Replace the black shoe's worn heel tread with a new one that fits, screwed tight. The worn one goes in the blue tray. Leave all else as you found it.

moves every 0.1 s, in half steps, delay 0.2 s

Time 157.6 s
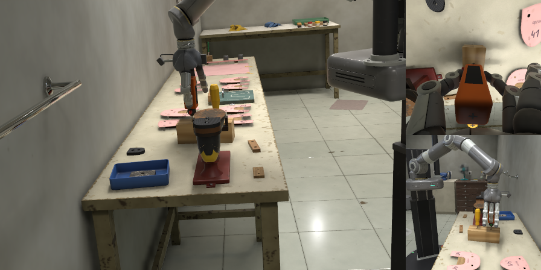C516 R483593680500600501518499598035t500470675i530616665m500528678r470616664e546480616

R501422498r500492505
R500420496i500501499r500492505
R500428488r500492505
R504434472
R508436450
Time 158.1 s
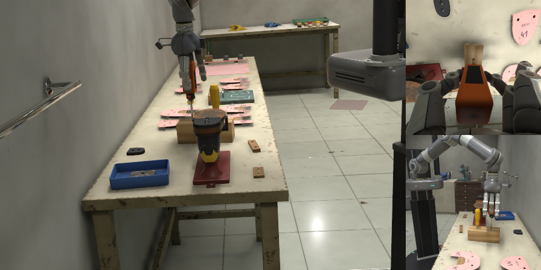C516 R483576679499600501518499598035t500470675i530603673m500528678r470605672e550471613

R511436434
R512438420
R514444414
R514452410
R515458405
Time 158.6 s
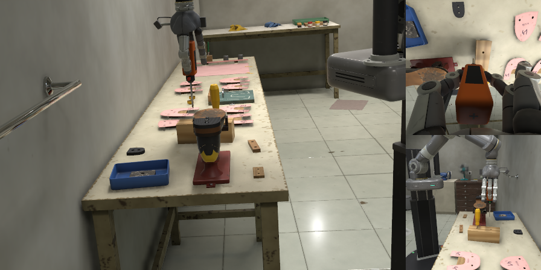C516 R486559663499600501517499598035t500470675i530603673m500528678r470600675e558456599

R514462403
R515466401
R515472401e536468450
R515478401497500498500
R515480398
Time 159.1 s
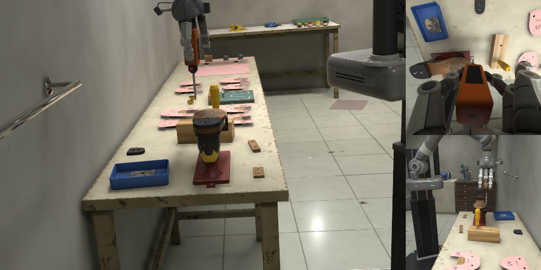C516 R490549636499600502517499598035t500470675i530603673m500528678r470600675e569443584

R516482399
R516486399
R515488398
R515492398
R516494404
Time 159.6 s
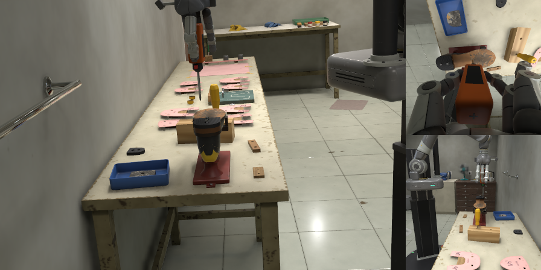C516 R494545608500600501518500598035t500470675i530603673m500528678r470600675e580437575

R513496416
R511500438
R507508462
R505510482
hold
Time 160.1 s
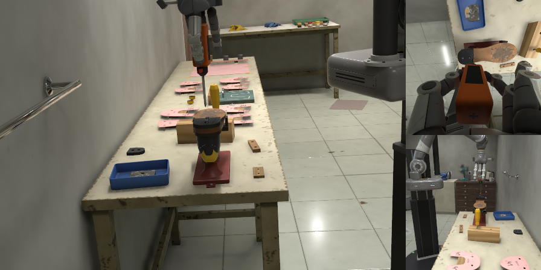C516 R497545585500600501518499598035t500470675i530603673m500528678r470600675e586434570

hold
R500498500
R500498500
R500504500
R501514498501502503500
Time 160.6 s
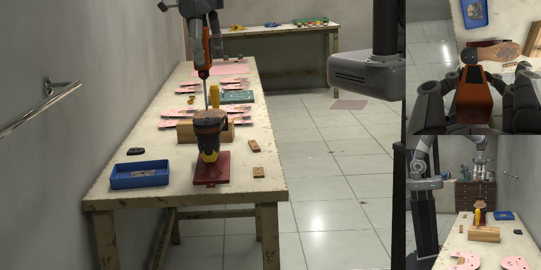C516 R497546584500600500517500598035t500470675i530603673m500528678r470600675e585435570

R500520496
R501518498
R500516500
R500514500
R503514499
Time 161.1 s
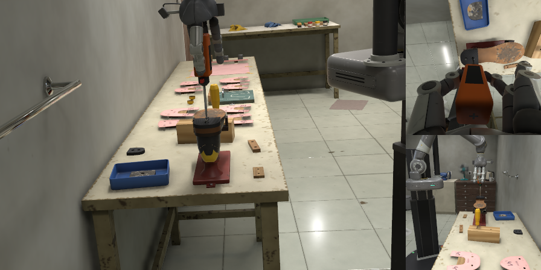C516 R497550584499600501518500598035t500470675i530603673m500528678r470600675e584435570

R503514499
R500516500
hold
hold
R503516499
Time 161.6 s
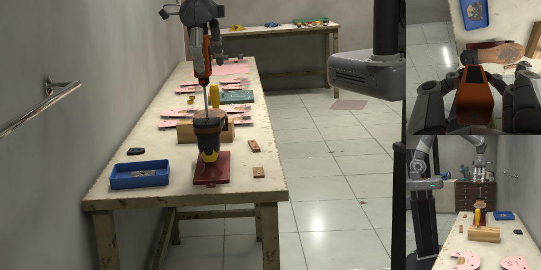C516 R497551584499600501518500598035t500470675i530603673m500528678r470600675e584435570

R503516499
R501518498
hold
hold
R503516499
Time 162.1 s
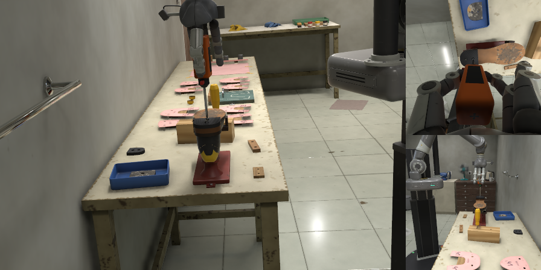C516 R497551584499600501518500598035t500470675i530603673m500528678r470600675e583436569

Re492504490
R503518499
hold
R502518501
R502518501
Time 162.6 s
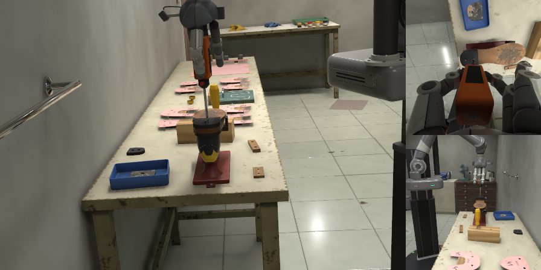C516 R497552584499600501518500598035t500470675i530603673m500528678r470600675e583436568

R503518499
R503518499
R503518499
hold
hold
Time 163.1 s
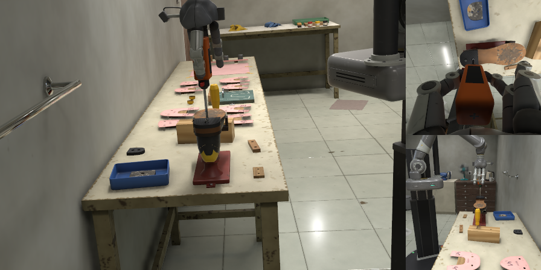C516 R497552584499600501518500598035t500470675i530603673m500528678r470600675e583436568

hold
hold
hold
hold
hold
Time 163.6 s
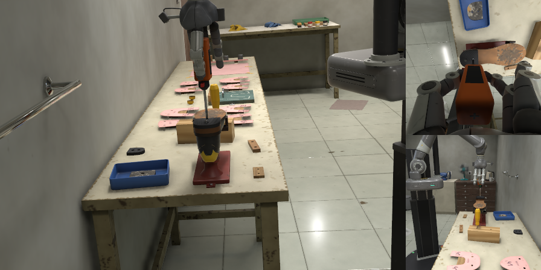C516 R497553584499600501518500598035t500470675i530603673m500528678r470600675e583436568

hold
hold
hold
hold
hold
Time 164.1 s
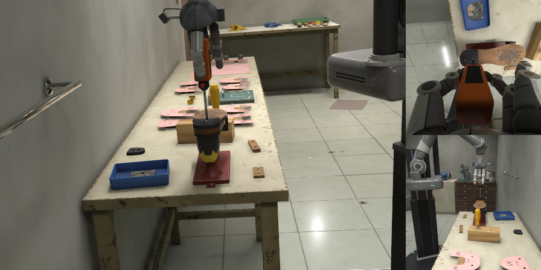C516 R497553584499600501516500599035t500470675i530603673m500528678r470600675e583436568

hold
hold
hold
R503512499
hold
R503514499
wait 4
R503508499499502497500
R502504501499498497500
R502500501500494500500
R503496499500490500500
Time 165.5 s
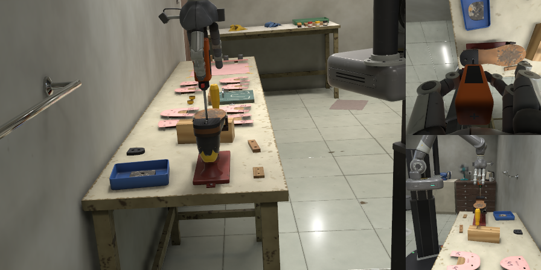C516 R497553584499600501514499599035t500470675i530603674m500528678r470600675e583436568

R503496499498488499500
R500494500498490499500
R500486500
R500480496
R500474488500506500500
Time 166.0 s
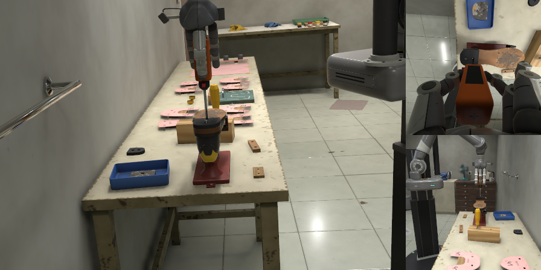C516 R497552584500600500504500600035t500470675i530603674m500528678r470600675e583436569

R499474478500512500500
R498474473500516500500
R500476474500516500500
R501488479500512500500
R500500488
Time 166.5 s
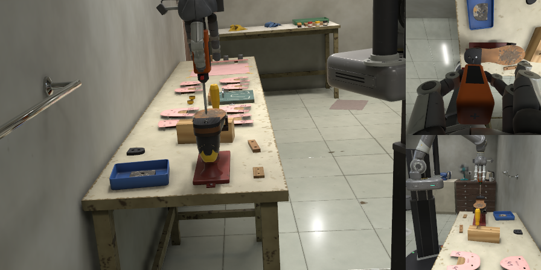C516 R497546579500600500514500599035t500470675i530603674m500528678r470600675e586434568

hold
R499500497500500500500
hold
hold
R501510498502500501500
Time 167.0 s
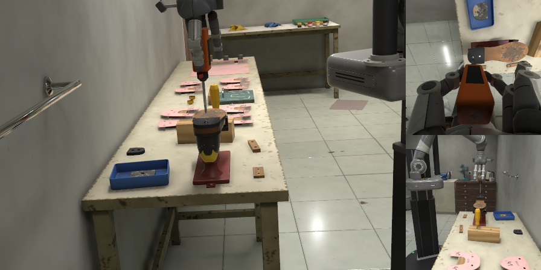C516 R497545577500600501518500598035t500470675i530603674m500528678r470600675e586434567

R499520497503500502500
R499522497
R500518500
R502516501
R502514501
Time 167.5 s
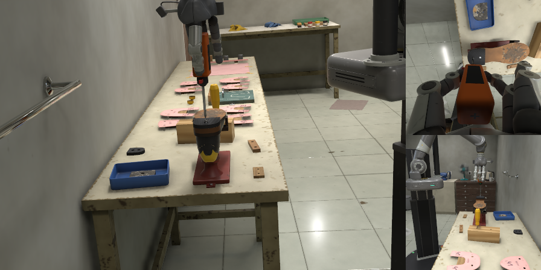C516 R497550576499600502518498598035t500470675i530603674m500528678r470600675e584435566

R502514501
R500514500
R500516500
hold
R502516501
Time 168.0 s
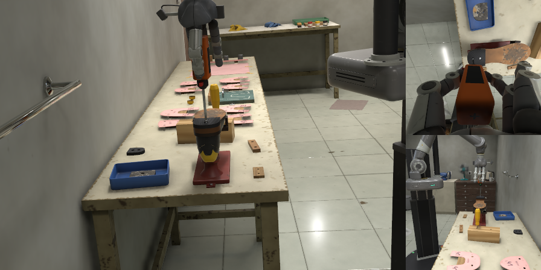C516 R496551576498600502518498598035t500470675i530603674m500528678r470600675e584435566

R502516501
R503516502501500498500
hold
R502516501
hold
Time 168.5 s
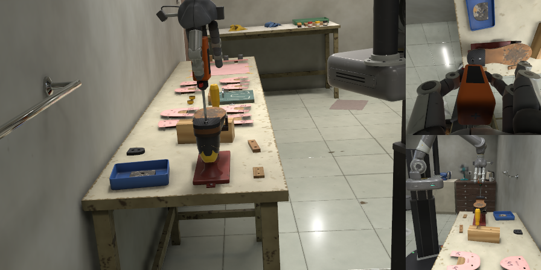C516 R496551576498600502518498598035t500470675i530603674m500529678r470600675e584436566

R502516501
R502516501
R502516501
R502516501
R502516501
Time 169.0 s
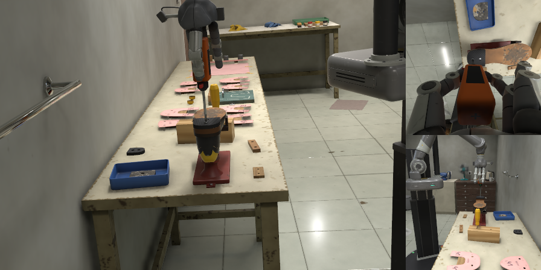C516 R496552576498600502518498598035t500470675i530603674m500529678r470600675e584436566

R502516501
R502518501
hold
hold
hold
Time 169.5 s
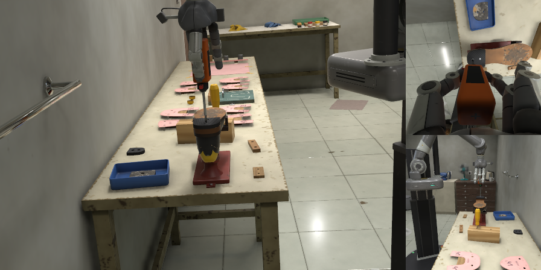C516 R496553576498600502518498598035t500470675i530603674m500529678r470600675e583436566

hold
hold
hold
hold
hold
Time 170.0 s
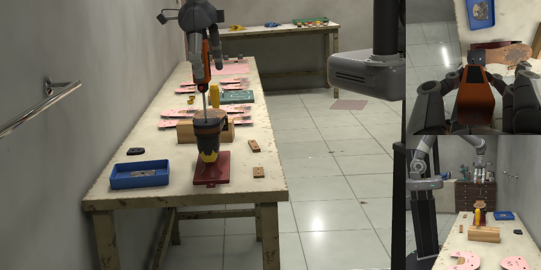C516 R496553576498600502517498599035t500470675i530603674m500529678r470600675e583436566

hold
hold
hold
hold
hold
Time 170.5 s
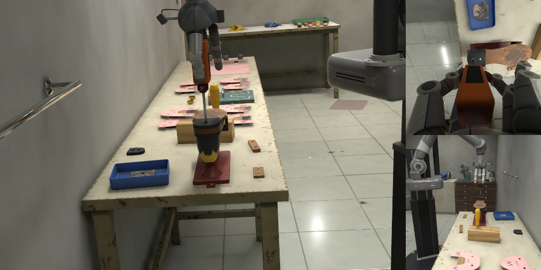C516 R496553576498600503516498599035t500470675i530603674m500529678r470600675e583436566

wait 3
R502506501500502500500
R502502501500498500500
R503500499498494499500
R503496499498490499500
R502496501500488500500
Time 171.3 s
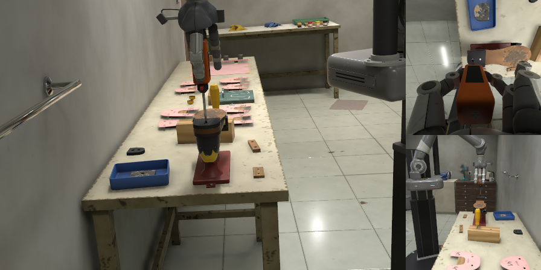C516 R496553576498600503512498599035t500470675i530603674m500529678r470600675e584436566

R502494501500490500500
R501486503500494500500
R499478509
R498478529500502500500
R493480552
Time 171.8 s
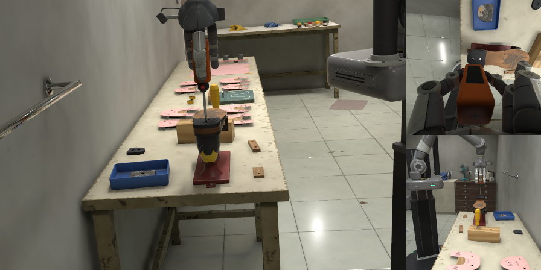C516 R496550577498600502503498600035t500470675i530603674m500528678r470600675e585435568

R490480576500502500500
R489480592498504499500
R488480599
R488482601500504500500
R488484601e473514521
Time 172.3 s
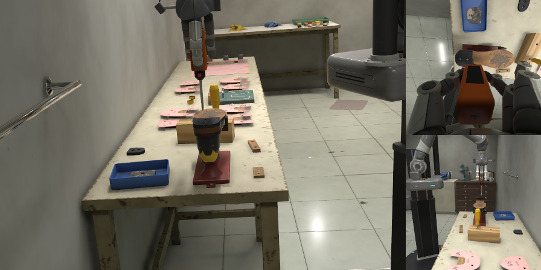C516 R494546595499600502506498600035t500470675i530602674m500528678r470600675e582436574

R487488603502504501500
R485492602502504501500
R487494603500504500500
R487500603500506500500
R487508603
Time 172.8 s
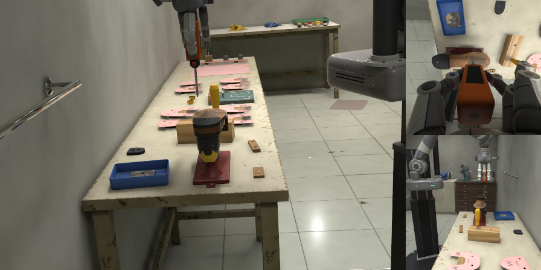C516 R490543627499600502510498600035t500470675i530602674m500528678r470600675e573441582

R486518600502504501500
R488524599502504501500
R489532597502504501500
R489540592502504501500
R489548588502504501500
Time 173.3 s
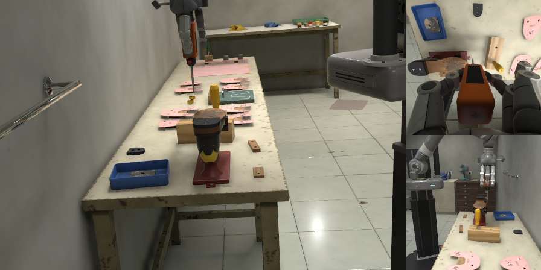C516 R486549655499600502514498599035t500470675i530602674m500528678r470600675e562451595

R489550585502504501500
R490550576
R491548563501502503500
R495542542
R496536521502502501500
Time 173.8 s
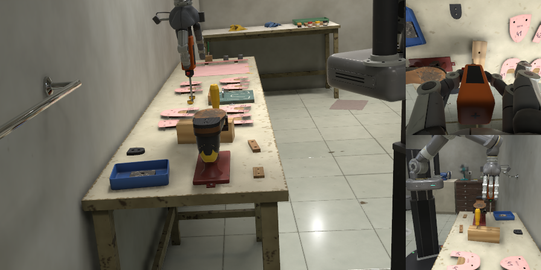C516 R484561676500600502516498599035t500470675i530602674m500528678r470600675e553466610

R497536508
R500536500
R501522498
R501504498
hold
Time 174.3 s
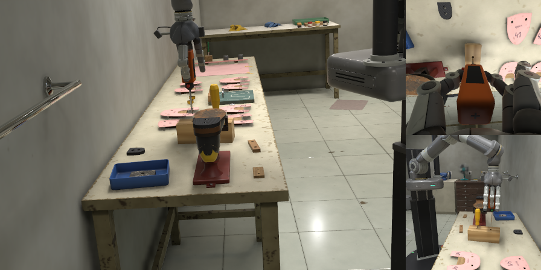C516 R483573680499600502518498598035t500470675i530602674m500528678r470600675e550471613

hold
R500508500
R503518499501498503500
R503520499
R502518501
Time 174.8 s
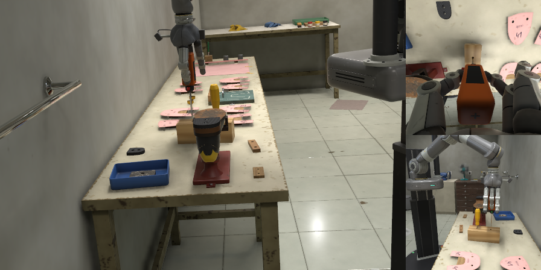C516 R483575680498600502517498598035t500470675i530602674m500528678r470600675e550471613

R500520500
R500526500
R501538498e487518499
R503548499
R500544500
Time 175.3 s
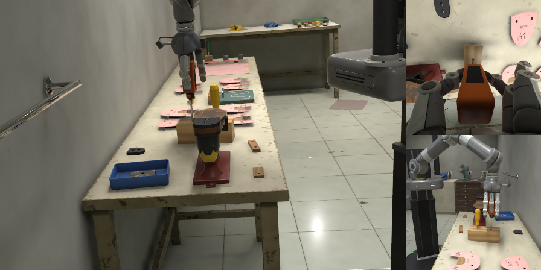C516 R483581680498600502517498599035t500470675i530602674m500528678r470600675e548474614

R502536501
R500524500
R501518498
R501508498
hold
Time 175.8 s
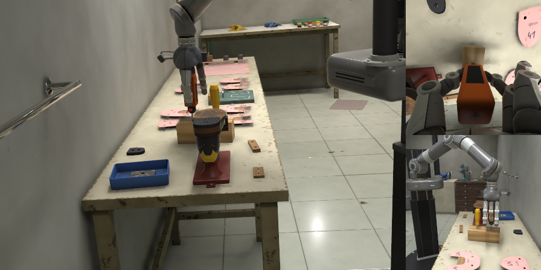C516 R483592680498600502517498599035t500470675i530602674m500528678r470600675e546479615

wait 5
Rt500512497i500503498m500480494
Rt500499500i500501500m500499500
Rt500499500m500501500
R500498500501498498500t500498500m500502500
R497496501510496492500t500497500m500503500
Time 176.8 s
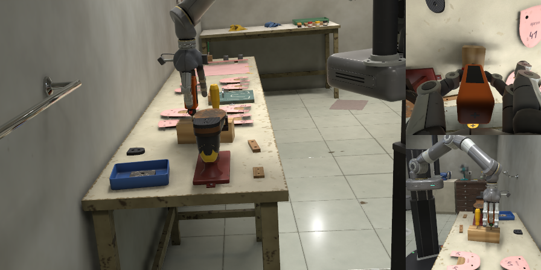C516 R484593680498600503517498599038t500468676i530602674m500530679r470600675e546479615

R494492501518494486500t500492500i500506496m500508500r500507496
R489490498528492478500t500483500i500513491m500517499r500514491
R488490497534488472500t500477500i500516488m500522499r500515490
R486494496536488473500t500479500i500515489m500520499r500514490
R487496494536488473500i500510492r500512490
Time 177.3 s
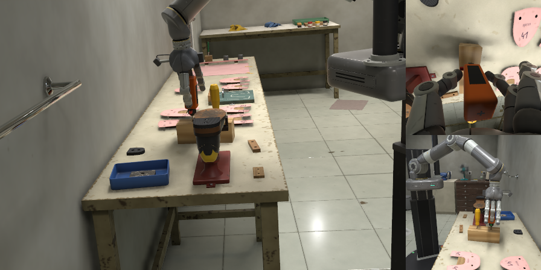C516 R482591681513597522508477597068t500454676i530613666m500546678r470611668e540484604

R490498494533488474500i500506495m500506500r500509493
R488500493529490476500i500503497r500506495
R488502493529490476500t500498500i500502498
R491504492528490478500
R492506490526492481500r500502498
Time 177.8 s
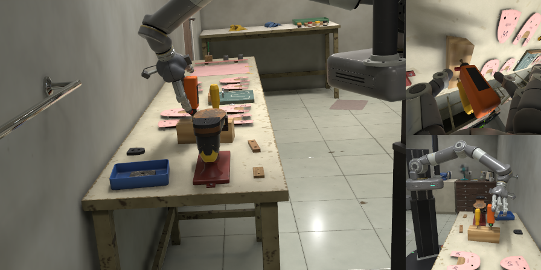C516 R479590680529583548492452587094t500441676i530623658m500558678r470624657e531497589

R494506491521494485500
R498504496510496492500
R500500500
R502498501500500500500
hold
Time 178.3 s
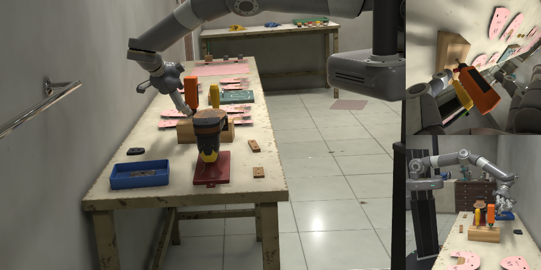C516 R478591679535569564479439577095t500440676i530624657m500558678r470622659e529506583

hold
hold
R502502501
hold
hold
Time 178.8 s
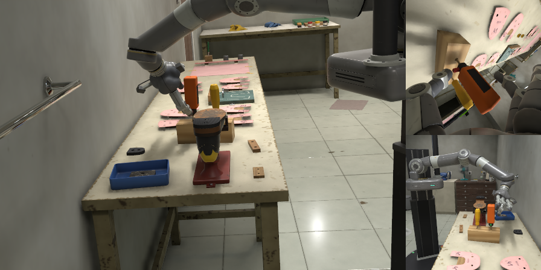C516 R478591679535569564479439577095t500440676i530624657m500558678r470622659e529506583

hold
R505502503
R509504508
R507504511
R504502512499498502500
R503502511
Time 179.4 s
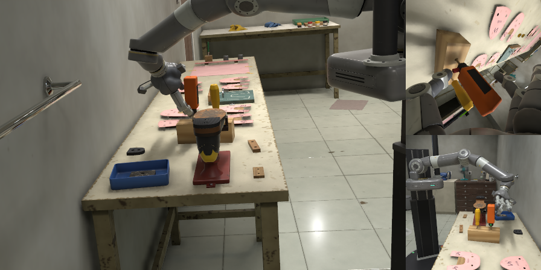C516 R479592680536569563479439577095t500440676i530624657m500558678r470622659e529506583

R503502511
R503504514
R503504514
R503504511
hold
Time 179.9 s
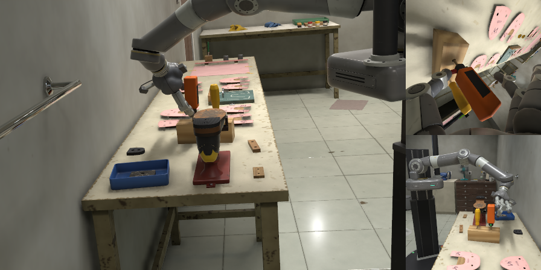C516 R480593683535569563479440577096t500439676i530624657m500558678r470622659e529506585

R501500503
hold
Rt500501500
hold
Rt500497501m500504500
R499498497t500493501m500507500
R499496490t500492500m500507500
R498494485
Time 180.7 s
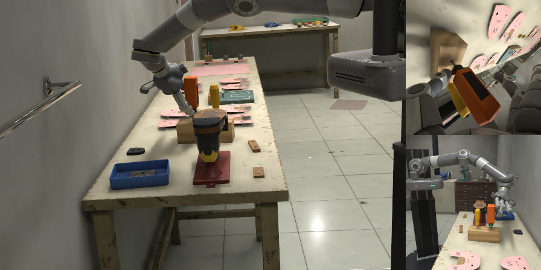C516 R480593683535569563479440577099t500437676i530624657m500560678r470622659e529506585

R498490485t500498500
R499474490491498504500
R501458498477496509500t500501500
R504438505465494514500
R507428507459492517500
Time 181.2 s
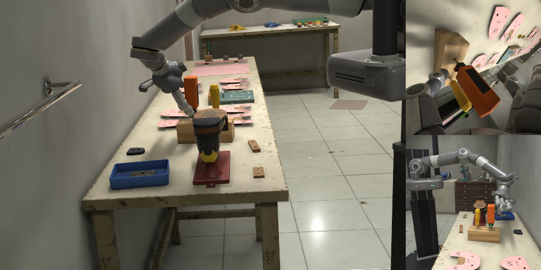C516 R479588680532573560479443580111t500432676i530624657m500565678r470622659e531498585

R506422506455490519500
R507422504457494520500
R511426505458510521500
R517434506461528520500
R519444507467538519500
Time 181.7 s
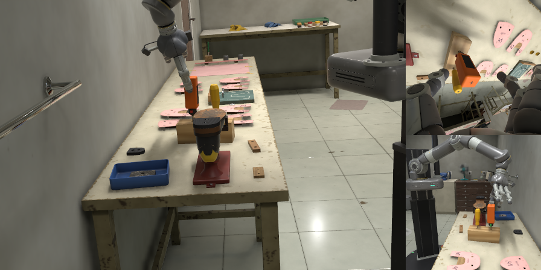C516 R480569681515594530481473594110t500433676i530624657m500565678r470622659e544474602

R518452505474540519500
R518462502480532516500
R514470500484522514500
R507484500490512508500
hold
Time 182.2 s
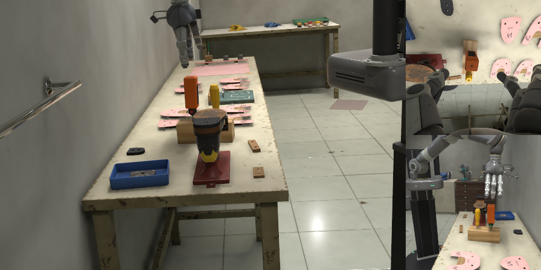C516 R484555681502600503514497599110t500433676i530624657m500565678r470623659e553467611

hold
hold
R502500501
hold
hold
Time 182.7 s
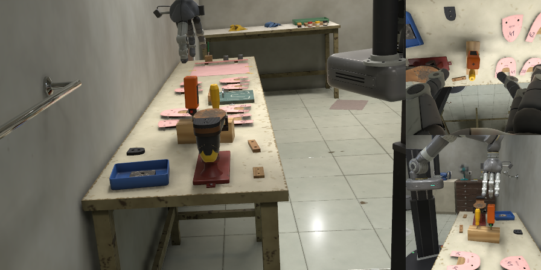C516 R485554681500600500518500598110t500433676i530624657m500565678r470623659e553467612

hold
hold
hold
hold
hold
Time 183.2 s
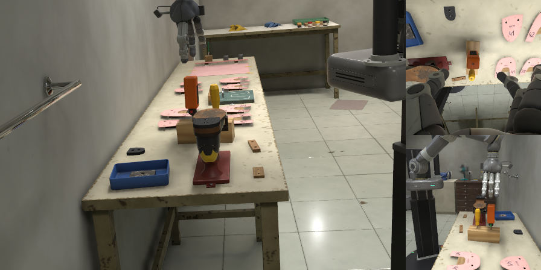C516 R485554681500600500518500598110t500433676i530624657m500565678r470623659e553467612

hold
hold
hold
hold
hold
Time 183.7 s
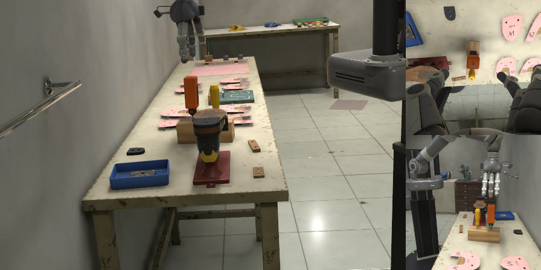C516 R485554681500600500518500598110t500433676i530624657m500565678r470623659e553467612

done
